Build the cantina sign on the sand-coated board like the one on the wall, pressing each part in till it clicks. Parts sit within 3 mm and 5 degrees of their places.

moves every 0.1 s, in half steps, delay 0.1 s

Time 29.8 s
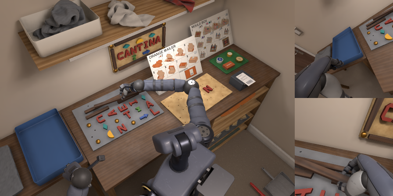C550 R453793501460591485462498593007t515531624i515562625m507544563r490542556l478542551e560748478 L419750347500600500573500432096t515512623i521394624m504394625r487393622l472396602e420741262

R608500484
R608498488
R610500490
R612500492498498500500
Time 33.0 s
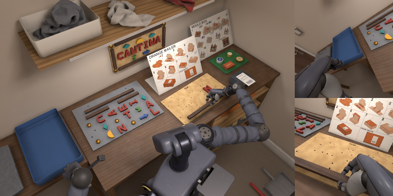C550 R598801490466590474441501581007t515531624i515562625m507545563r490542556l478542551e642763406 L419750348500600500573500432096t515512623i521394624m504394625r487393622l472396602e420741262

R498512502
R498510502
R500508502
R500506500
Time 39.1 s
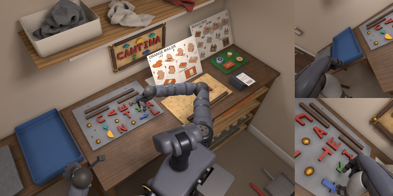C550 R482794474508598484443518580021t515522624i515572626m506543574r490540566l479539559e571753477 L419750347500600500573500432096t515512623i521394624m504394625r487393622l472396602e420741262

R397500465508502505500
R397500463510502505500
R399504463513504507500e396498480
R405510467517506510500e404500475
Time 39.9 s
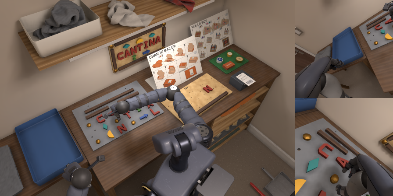C550 R443798462501600499447501585021t515522624i515572626m506543574r490540566l479539559e532754472 L419750347500600500573500432096t515512623i521394624m504394625r487393622l472396602e420741262

hold
hold
R500512500
R500522500
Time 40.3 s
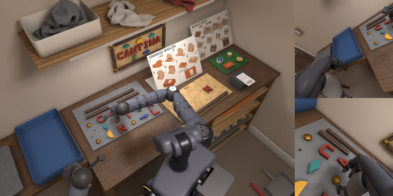C550 R443799462500600500447500585021t515522624i515572626m506543574r490540566l479539559e531755472 L419750347500600500573500432096t515512623i521394624m504394625r487393622l472396602e420741262

R500528500
R500526500
R500522498
R500514500
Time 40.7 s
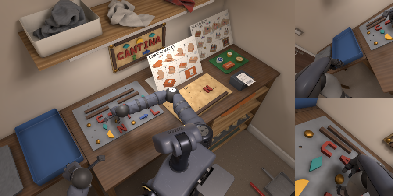C550 R443804462500600500447500585021t515522624i515572626m506543574r490540566l479539559e531758472 L419750347500600500573500432096t515512623i521394624m504394625r487393622l472396602e420741262

hold
hold
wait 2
Rt500505500i500495500
hold
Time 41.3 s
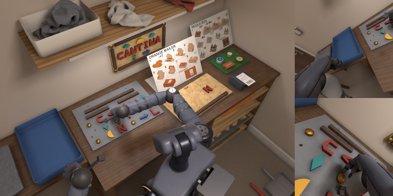C550 R443806462500600500447500585020t515522624i515572626m506543574r490540566l479539559e532759472 L419750347500600500573500432096t515512623i521394624m504394625r487393622l472396602e420741262

Ri500494500
Rt500504500i500494500
Rt500504500i500493500
Rt500504500i500493499
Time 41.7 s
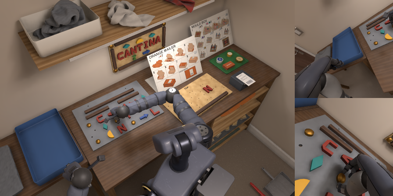C550 R443806462500600500447500585013t515527624i515568626m506543574r490540566l479539559e532759472 L419750347500600500573500432096t515512623i521394624m504394625r487393622l472396602e420741262

Rt500503499
Rt500507498i501490497m500501498r500501498l500501498
Rt501512496i502487496m501500497r500500497l501500497
Rt501512497l501501497
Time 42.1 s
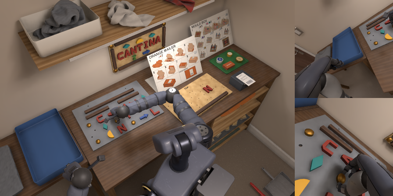C550 R443806462500600500447500585012t515527624i515566626m506543573r490540565l478539558e532759472 L419750347500600500573500432096t515512623i521394624m504394625r487393622l472396602e420741262

R502498498t501513497m500500497r500500497l501501497
R502488498m500500497r500500497
R502472502t501512497i502488497m500500497l500500498
R507456507m500500497r500500497l500500498
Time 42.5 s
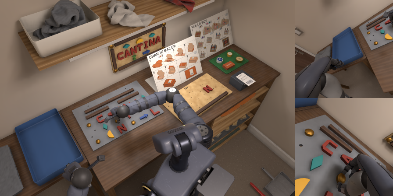C550 R443804462500600500447500585011t515528624i515565625m507543569r490540561l479540555e532758472 L419750347500600500573500432096t515512623i521394624m504394625r487393622l472396602e420741262

R526450517500504502500
R556454536500510500500m500500497r500501497l500501498e554472520
R581466551500514500500
R592484556500516500500m500500497l500501498
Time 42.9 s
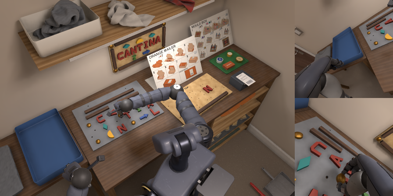C550 R451795467500600500451500587011t515528624i515566626m507543566r490541558l479541553e538754474 L419750347500600500573500432096t515512623i521394624m504394625r487393622l472396602e420741262

R594498559500516500500m500501498r500501499
R594500559500516500500
R594500559498516498500e592496504
R594500559498516498500m500501499r499501499e593488500
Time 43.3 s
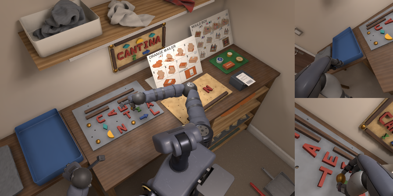C550 R472794480499600500462500592012t515528624i515566626m507544563r490542557l478541551e558754477 L419750348500600500573500432096t515512623i521394624m504394625r487393622l472396602e420741262

R592500558500516500500
R592500558500516500500
R592498558500514498500
R594500559500516498500
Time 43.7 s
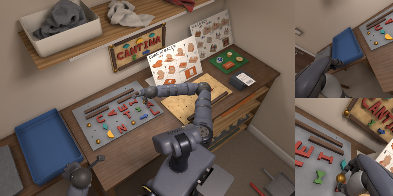C550 R492794493500600499473500596012t515528624i515566626m507545562r490542556l478542551e578752476 L419750348500600500573500432096t515512623i521394624m504394625r487393622l472396602e420742263

R594498559500516500500e581492473
R594500559500516500500
R594500559500516500500
R594502559500516498500
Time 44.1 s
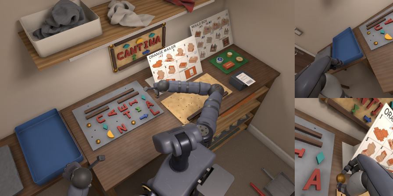C550 R512794505500600499485501599012t515528624i515566626m507545562r490542556l478542551e595751471 L419750347500600500573500432096t515512623i521394624m504394625r487393622l472396602e420741262

R592500558500516500500
R592500558500516500500
R594498559500516500500
R594498559500516500500
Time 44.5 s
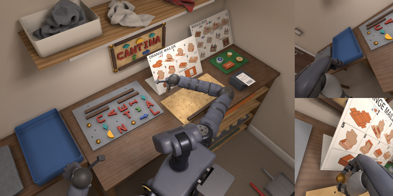C550 R533794518500600499497501600012t515528624i515566626m507545562r490542556l478542551e608750463 L419750347500600500573500432096t515512623i521394624m504394625r487393622l472396602e420741262

R594500559502516500500
R592500558502516498500
R592500558500516498500
R594500559500514500500
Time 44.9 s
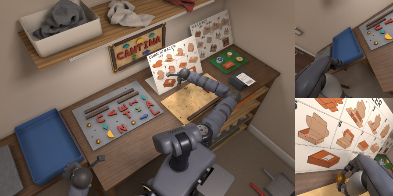C550 R553794531500600499508501600012t515528624i515566626m507545562r490542556l478542551e616749458 L419750347500600500573500432096t515512623i521394624m504394625r487393622l472396602e420741262

R594500559500514500500
R594500559500516500500
R592500558502516500500
R592500558502516500500
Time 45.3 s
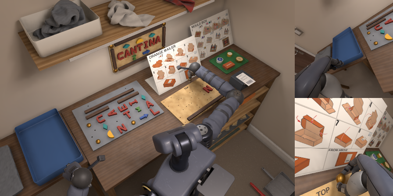C550 R574794543499600499520501598012t515528624i515566626m507545562r490542556l478542551e618748455 L419750347500600500573500432096t515512623i521394624m504394625r487393622l472396602e420741262

R594498559500516498500
R594498559500516498500
R590504558500516500500
R590508558502516500500
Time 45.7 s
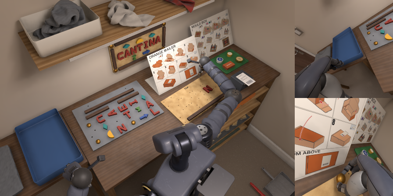C550 R594794556499600499531502595012t515528624i515566626m507545562r490542556l478542551e616749457 L419750347500600500573500432096t515512623i521394624m504394625r487393622l472396602e420741262

R577518549502514498500
R553530532502510498500
R526528519
R509514507
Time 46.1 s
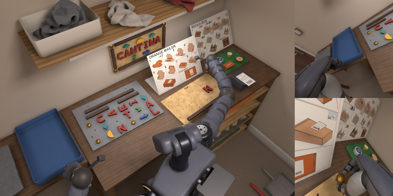C550 R609799565499600499539501592012t515528624i515566626m507545562r490542556l478542551e610751462 L419750348500600500573500432096t515512623i521394624m504394625r487393622l472396602e420741262

hold
hold
hold
hold
R496510500498502500500
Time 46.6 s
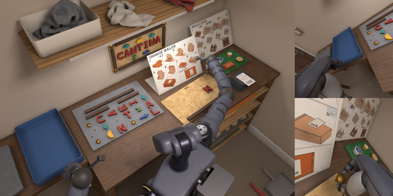C550 R609799565500600500539501592012t515528624i515566626m507545562r490542556l478542551e609751463 L419750347500600500573500432096t515512623i521394624m504394625r487393622l472396602e420741262

R494518497498502502500
R496520500
R502516500
R504512500t502513497r500501500
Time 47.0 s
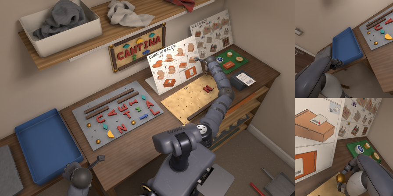C550 R608802565499600499540502592012t515528624i515566626m507545562r490542556l478542551e609752463 L419750348500600500573500432096t515512623i521394624m504394625r487393622l472396602e420741262

R504510500
R502510500
R500512500
hold
